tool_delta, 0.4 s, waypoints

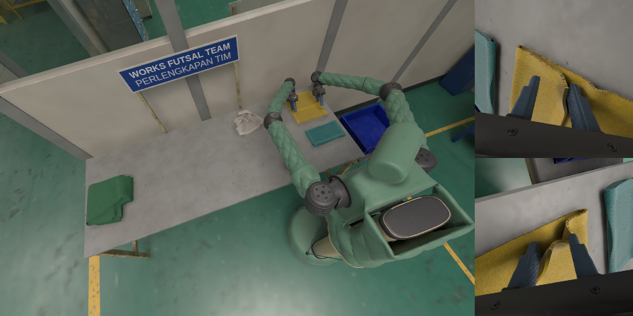R 546 1322 1154, 21 77 -61, 25 -64 -72, 38. L 334 1323 1105, 21 76 -61, -25 65 72, 38. Base. Camera 2160, -8 88 46, 100 9 0

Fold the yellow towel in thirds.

R500492470518500500500 L500507473482500500500 B500500500
